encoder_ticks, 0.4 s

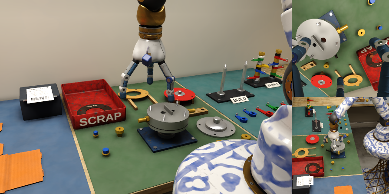R joints 15 26 17 112 -11 43 -13, 486 -9 140, 1 0 -100, 93 36 1, 131, tips 0 -74 147, 64 37 147, -64 36 147. Torso joints 573. Base. Camera -65 379 429, 75 -52 -42, -56 -83 3
2222,2340,2245,3321,1921,2540,1903,131,0,-74,147,64,37,147,-64,36,147,573,0,0,2048

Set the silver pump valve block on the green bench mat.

2337,2330,2295,3442,1867,2450,1570,135,0,-76,147,66,38,147,-65,38,147,573,0,0,2048
